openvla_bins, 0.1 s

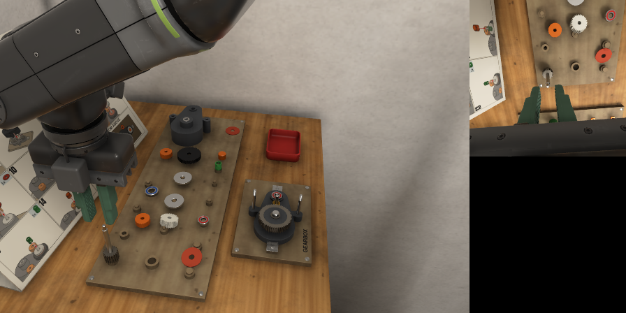R -182 75 535, -2 79 61, 99 11 -10, 20. Camera 498, 2 -79 -61

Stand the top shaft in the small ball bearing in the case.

128 128 128 128 128 128 46
